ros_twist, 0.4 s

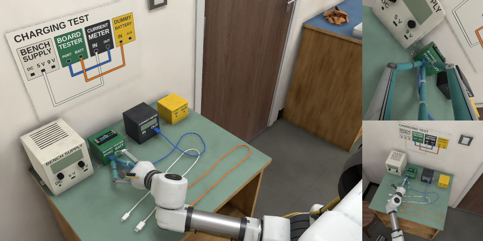R 702 4 841, 94 9 -32, 20 -91 35, 2, tips 0 -9 199, 4 3 198, -7 5 199. Camera 13 280 1593, 60 -49 -64, -64 -77 -1

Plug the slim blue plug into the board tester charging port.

twist: {linear: {x: 0.022, y: 0.002, z: 0.006}, angular: {x: 0.00, y: 0.00, z: 0.00}}
gripper: {position: 0.000}
thumb: {thumb_x: 0.000, thumb_y: 0.003, thumb_z: -0.001}
index: {index_x: -0.001, index_y: -0.003, index_z: -0.001}
middle: {middle_x: 0.004, middle_y: -0.003, middle_z: -0.002}
